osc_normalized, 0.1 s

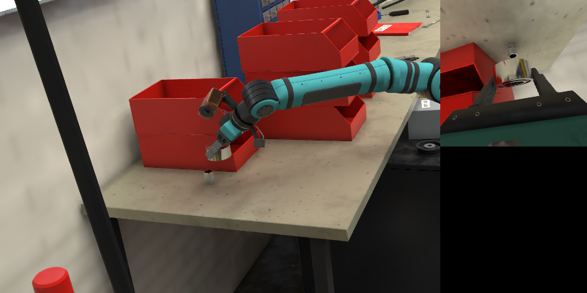R 909 607 113, 72 -4 -70, 6 100 0, 70. Camera 107 2045 751, 45 -82 -36, -89 -43 -15

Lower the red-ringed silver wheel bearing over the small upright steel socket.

[0.047, -0.001, -0.018, 0.009, 0.006, -0.007, -0.09]
